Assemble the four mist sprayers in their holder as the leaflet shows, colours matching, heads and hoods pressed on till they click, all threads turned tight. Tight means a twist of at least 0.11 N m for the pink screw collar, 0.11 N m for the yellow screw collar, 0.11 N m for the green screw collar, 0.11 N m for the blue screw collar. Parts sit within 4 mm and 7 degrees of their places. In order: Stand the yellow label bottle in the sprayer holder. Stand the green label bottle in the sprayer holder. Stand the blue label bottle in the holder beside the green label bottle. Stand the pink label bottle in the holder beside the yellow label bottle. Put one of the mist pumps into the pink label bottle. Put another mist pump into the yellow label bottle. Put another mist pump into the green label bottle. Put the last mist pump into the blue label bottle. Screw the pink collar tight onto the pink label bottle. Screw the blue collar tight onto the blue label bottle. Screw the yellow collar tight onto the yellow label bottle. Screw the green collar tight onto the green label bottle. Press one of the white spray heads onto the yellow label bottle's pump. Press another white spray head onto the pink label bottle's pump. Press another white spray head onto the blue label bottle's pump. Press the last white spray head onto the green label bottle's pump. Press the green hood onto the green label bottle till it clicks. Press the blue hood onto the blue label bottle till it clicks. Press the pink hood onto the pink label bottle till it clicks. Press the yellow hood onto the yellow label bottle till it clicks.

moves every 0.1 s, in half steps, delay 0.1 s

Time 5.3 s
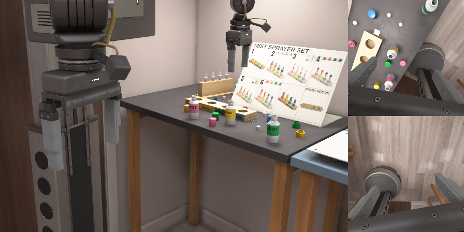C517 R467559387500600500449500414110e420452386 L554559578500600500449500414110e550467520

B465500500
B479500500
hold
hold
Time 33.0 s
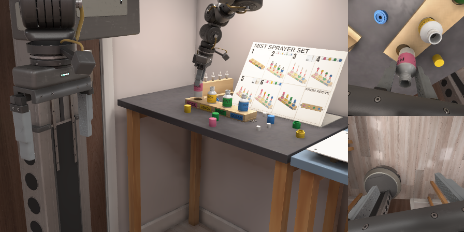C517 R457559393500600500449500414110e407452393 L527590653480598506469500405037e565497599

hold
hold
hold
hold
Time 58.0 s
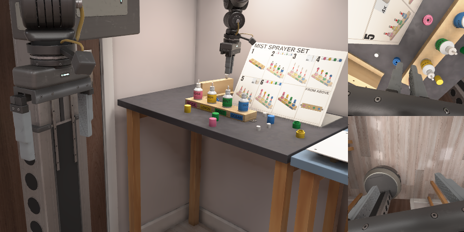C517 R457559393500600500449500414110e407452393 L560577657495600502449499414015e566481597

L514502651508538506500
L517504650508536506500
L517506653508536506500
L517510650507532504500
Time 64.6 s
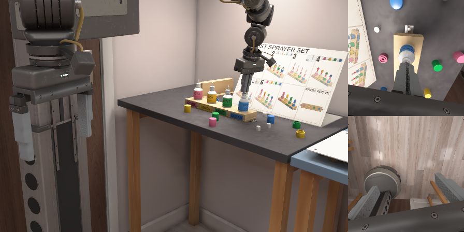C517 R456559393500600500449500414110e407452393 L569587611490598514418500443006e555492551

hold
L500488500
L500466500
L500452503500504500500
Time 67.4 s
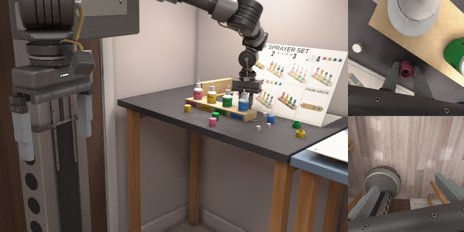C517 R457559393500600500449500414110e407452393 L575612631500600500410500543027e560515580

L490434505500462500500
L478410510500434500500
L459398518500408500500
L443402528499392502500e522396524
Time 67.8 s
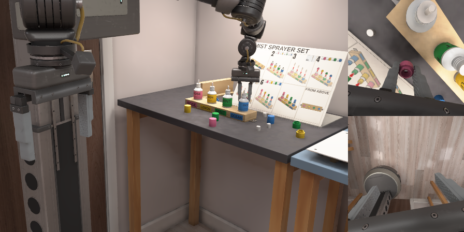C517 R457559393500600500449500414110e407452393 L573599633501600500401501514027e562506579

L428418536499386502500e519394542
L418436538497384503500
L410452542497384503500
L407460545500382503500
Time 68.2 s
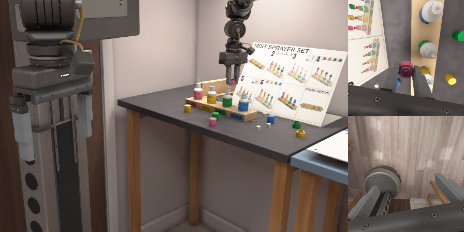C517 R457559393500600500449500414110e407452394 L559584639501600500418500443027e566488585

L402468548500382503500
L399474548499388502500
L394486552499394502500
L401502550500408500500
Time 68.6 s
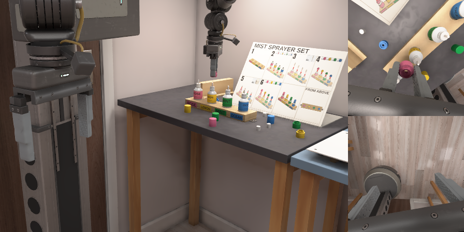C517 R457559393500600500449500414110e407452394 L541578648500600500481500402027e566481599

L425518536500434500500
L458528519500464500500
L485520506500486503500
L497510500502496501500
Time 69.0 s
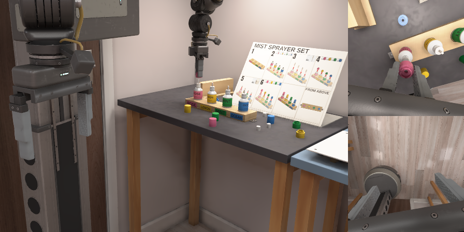C517 R456558393500600500449500414110e407452394 L528581654500600500520499402027e564483615

hold
hold
hold
hold
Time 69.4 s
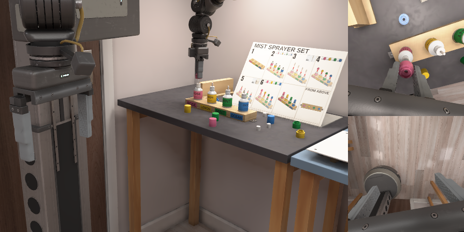C517 R457559393500600500449500414110e407452394 L528582654500600500521500402027e564485615

L502518501
L502534501
L500540500
L500532500
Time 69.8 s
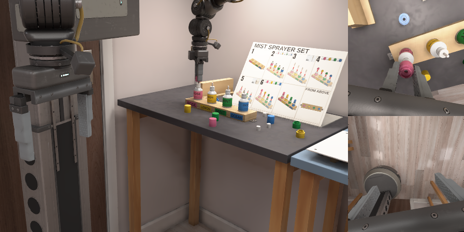C517 R457559393500600500449500414110e407452394 L528586655500600500521500402027e564487615

L500520500
hold
hold
hold
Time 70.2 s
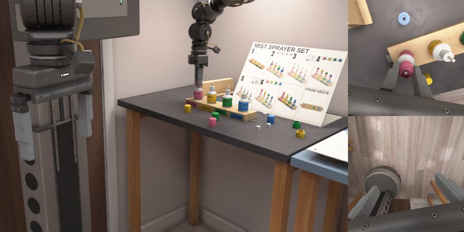C517 R457559393500600500449500414110e407452394 L528589655500600500521500402027e564490616

hold
L500506500500548500500
L500512500500594500500
L500512500500624500500
L500512500500628500500
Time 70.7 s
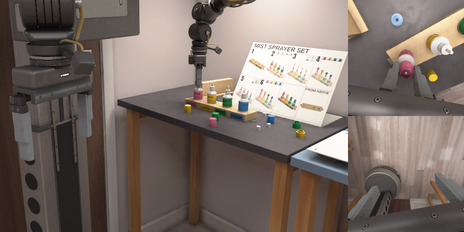C517 R456559393500600500449500414110e407452394 L528590654500600500492500400027e564491615

L500512500499632502500
L500512500499628502500
L500512500499628502500
L500512500500630500500e497504503
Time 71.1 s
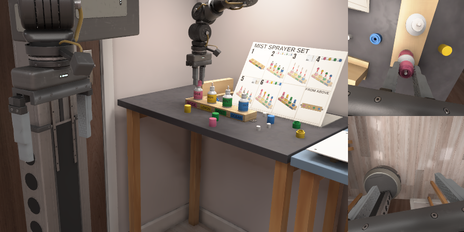C517 R456559393500600500449500414110e407452394 L528590654500600500421500439027e564494614

L500512500500632500500e496500507
L500512500499630502500
L500512500499632502500
L500512500499630502500
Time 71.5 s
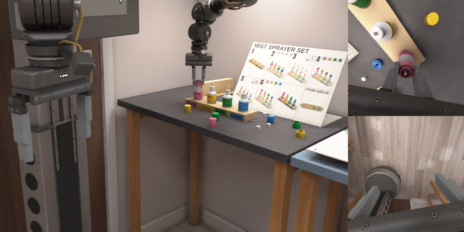C517 R456559393500600500449500414110e407452393 L528590654500600500402500520027e564494614

L499512502500630500500e498498509
L499512502500630500500e499496507
L499512502500630500500e499502504
L499512502499630502500
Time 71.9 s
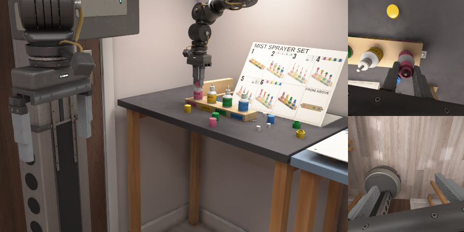C517 R456559393500600500449500414110e407452393 L528590654500600500451500587027e564494614

L500512500499630502500
L500512500500630500500e499500504
L500512500500630500500e499494507
L499512502500630500500
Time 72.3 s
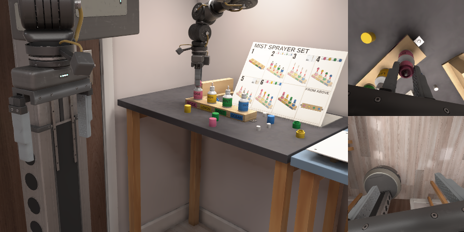C517 R456559393500600500449500414110e407452393 L528590654500600500533500594027e564495614

L500512503499632502500
L500512503499630502500
L502512501499630502500e498500506
L502512501500630500500e499492507
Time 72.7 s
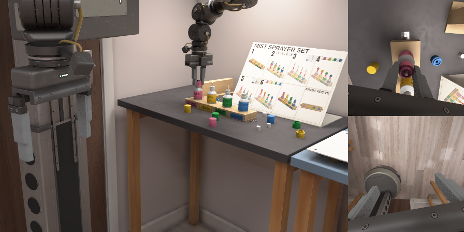C517 R456559393500600500449500414110e407452393 L528590655500600500593500537027e564496614

L502510501500630500500e499496504
L502508501500622500500e501512493
L502506501500582500500
hold
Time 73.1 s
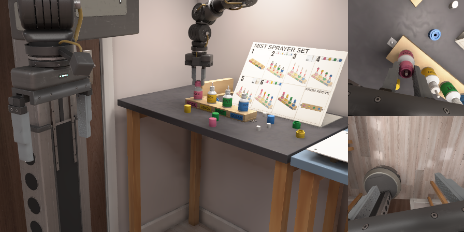C517 R456559393500600500449500414110e407452393 L528590655500600500590500456027e564494614

L500506500500510500500
L500506500500502500500
hold
L502500501
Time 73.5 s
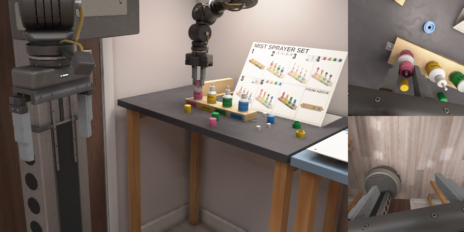C517 R456559393500600500449500414110e407452393 L528590654500600500581500441027e564495613

hold
hold
hold
L500502500500500500517
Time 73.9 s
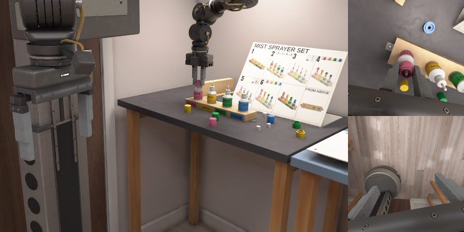C517 R457559393500600500449500414110e407452393 L528590655500600500581500441027e564495613

hold
hold
L499500502
L499500502500498500500
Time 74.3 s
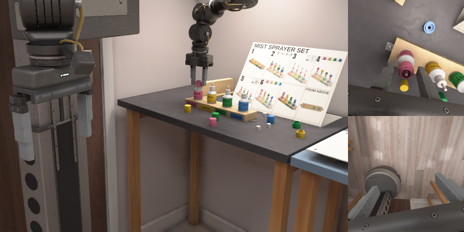C517 R457559393500600500449500414110e407452393 L528590655500600500581500441044e564495613

L498500499500466500500
L498500499500418500500
L500500500500384500500
L500500500500370500500
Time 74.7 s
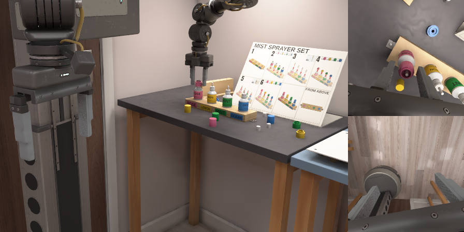C517 R457559393500600500449500414110e407452393 L528590655500600500592500461044e564495614

L500502500500368500500
L500500500499368502500
L500500500499370502500
L500500500500370500500
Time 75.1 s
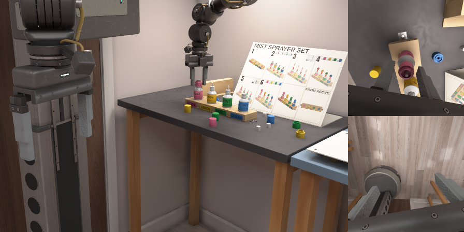C517 R457559393500600500449500414110e407452393 L528591655500600500589500545044e564492615

L500500500500368500500e500478513
L500500500500368500500
L499500502499368502500
L500500500500366503500
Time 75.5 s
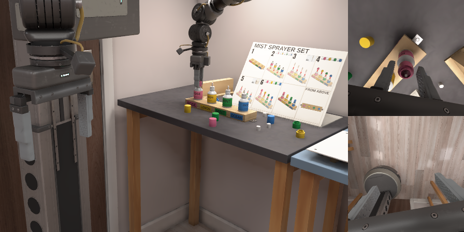C517 R457559393500600500449500414110e407452394 L528591655500600500524500597044e563488618

L500500500502368501500
L501500498502368501500
L500500500500368500500
L500500500500368500500
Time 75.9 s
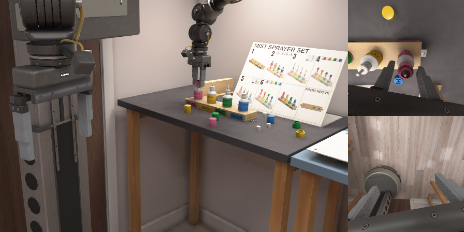C517 R457559393500600500449500414110e407452394 L528591655500600500441500581044e563486619

L499500502500368500500e496480517
L500500500499368502500
L500500500499370502500
L500500500500372503460
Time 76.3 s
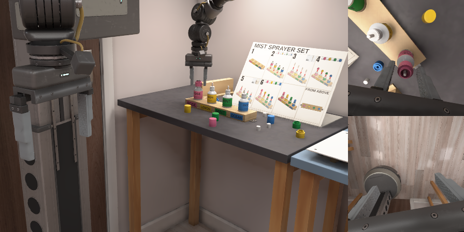C517 R457559393500600500449500414110e407452393 L528591655500600500400500506044e562482622

L498500499502404501460
L498500499500450500460
L500500500500486500472
L500500500500500500500
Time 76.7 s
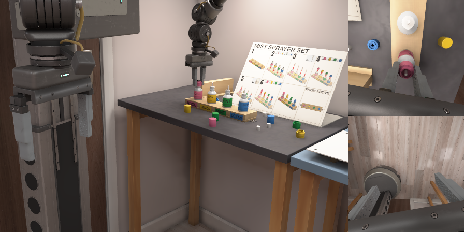C517 R457559393500600500449500414110e407452393 L528591654500600500417500445027e562480623

L502504501500536500500
L500508500500582500500
L500510500500618500500
L500510500500630500500
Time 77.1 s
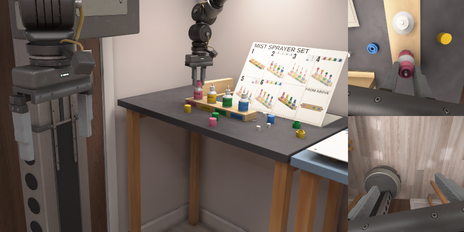C517 R456559393500600500449500414110e407452393 L528591655500600500407500464027e562481623

L500510500498634499500
L500510500498634499500
L500510500498632499500
L500510500500634500500e502518491
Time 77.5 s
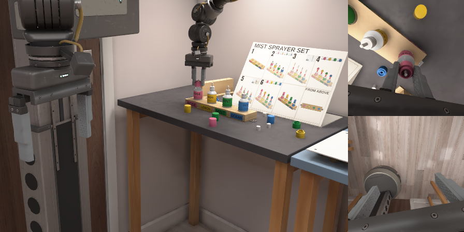C517 R456559393500600500449500414110e407452393 L528591654500600500412500547027e563485620

L500510500500634500500
L500510500500634500500
L500510500500634500500
L502510501500632500500
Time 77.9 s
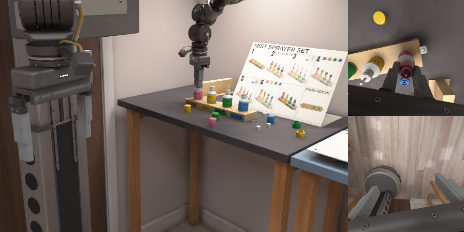C517 R456559393500600500449500414110e407452393 L528591654500600500480500598027e563488618

L502510501500634500500
L500510500499634502500
L500510500500634500500
L499510502497634500500
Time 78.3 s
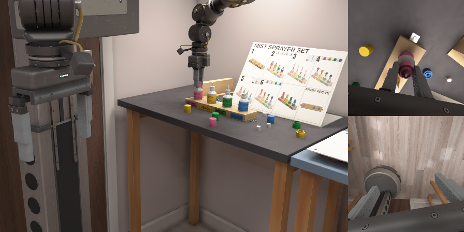C517 R456559393500600500449500414110e407452393 L528591654500600501562500579027e564492615

L500510503497634500500e500516500
L500510503499632502500
L500508500500632500500
L500504500500632500500
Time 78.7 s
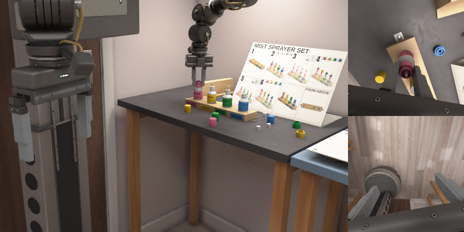C517 R456559393500600500449500414110e407452393 L528591654500600500600500503027e564494615

L502504501500600500500
L500504503500552500500
hold
hold
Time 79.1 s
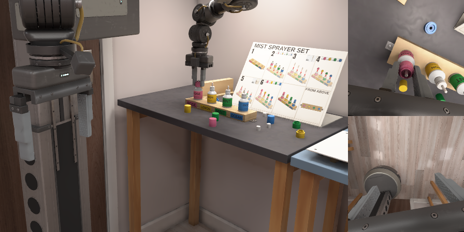C517 R457559393500600500449500414110e407452394 L528591654500600500582500442027e564497613

hold
L502500501
hold
hold
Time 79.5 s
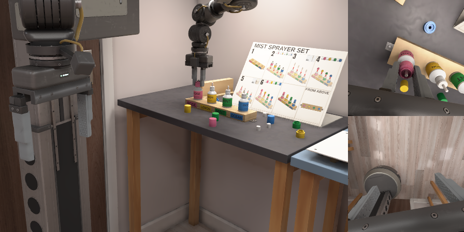C517 R457559393500600500449500414110e407452393 L528591655500600500581500441027e564497613

hold
hold
L498500499500500500516
hold
hold
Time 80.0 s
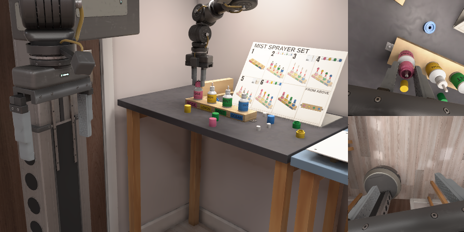C517 R457559393500600500449500414110e407452393 L528591654500600500581500441038e564497613

hold
L500498500500480500500
L500494500500438500500
L500490500499400502500
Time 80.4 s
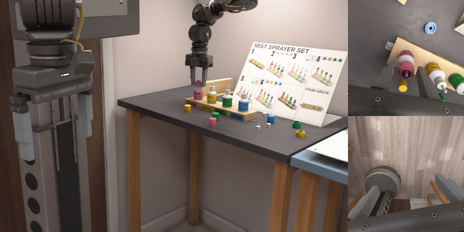C517 R457559393500600500449500414110e407452393 L528591654500600500585500448043e564497613

L500486500499384502500
L500486500500380500500
L499484502500380500500
L499486502500380500492
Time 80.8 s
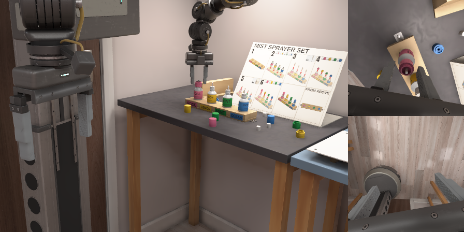C517 R457559393500600500449500414110e407452393 L528588654500600500598500521043e564493614

L499492502499380502500
L500498500499378502500
L500500500502378501500
L500500500502380501500
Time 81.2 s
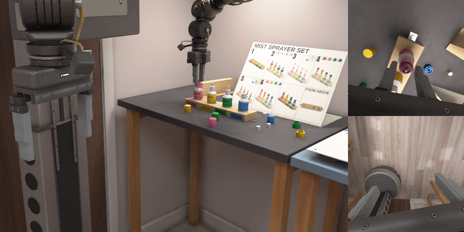C517 R457559393500600500449500414110e407452393 L528587655500600499552501585035e564489616

L501500498500380500500e500484506
L500500500500378500500
L500500500500378500500
L500500500499380502500
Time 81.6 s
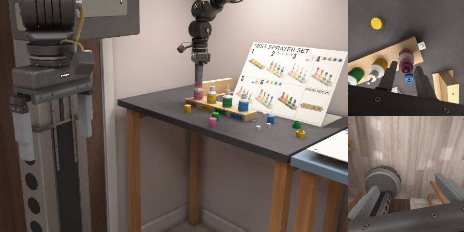C517 R457559393500600500449500414110e407452393 L528587654500600500475500597035e564487617

L500500500499380502500
L500500500499380502500
L500500500502378501500
L500500500502378501500
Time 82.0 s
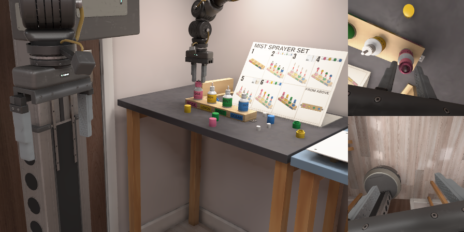C517 R457559393500600500449500414110e407452394 L528587655500600499413500550035e563485618

L500500500500378500500
L500500500500380500500
L500500500499380502500e498480509
L500500500499398502465
